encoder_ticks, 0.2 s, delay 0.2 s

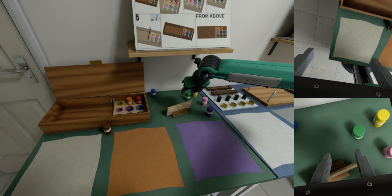R joints 122 62 -118 112 -101 66 -126, 627 -350 108, 51 -2 -86, -4 -100 0, 46. L joints -13 137 36 96 137 -98 30, 481 344 358, 0 0 -100, 0 -100 0, 110. Torso joints 456. Base. Head -12 36. Camera 139 -18 462, 79 -17 -59, -21 -98 0
3435,2755,704,3323,897,2799,620,46,1896,3603,2461,3138,3607,936,2392,110,456,0,0,2048,1912,2457

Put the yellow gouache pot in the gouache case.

3414,2827,692,3232,916,2758,462,46,1894,3603,2461,3138,3607,937,2391,110,456,0,0,2048,1914,2457
